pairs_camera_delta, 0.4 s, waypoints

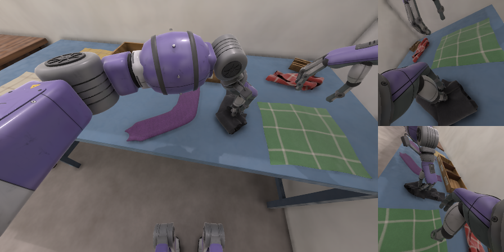R 359 -99 357, 0 59 81, -75 -54 39, 62, tips 15 9 124, 21 86 125, 4 86 125, -13 86 121. L 171 -50 451, -6 61 79, -89 32 -31, 2, tips 16 -34 126, 22 -52 126, 4 -51 126, -13 -47 121. Base. Head 0 54. Camera 373, 0 -59 -81

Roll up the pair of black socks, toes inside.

R: position x=-1 y=+0 z=+0 rotation rx=-0.1 ry=-0.3 rz=+0.2 grip=-1 thumb thumb_x=+0 thumb_y=+0 thumb_z=+0 index index_x=-1 index_y=+0 index_z=+0 middle middle_x=+0 middle_y=+0 middle_z=+0 ring ring_x=+0 ring_y=+1 ring_z=+0 | L: position x=-15 y=-9 z=-24 rotation rx=-0.6 ry=-0.8 rz=+0.5 grip=-2 thumb thumb_x=+1 thumb_y=-24 thumb_z=-9 index index_x=-3 index_y=+15 index_z=-6 middle middle_x=+0 middle_y=+8 middle_z=-4 ring ring_x=+0 ring_y=+0 ring_z=+0 | base forward=+0 left=-1 turn_left=+0.0 | head pan=-0.1 tilt=+0.0
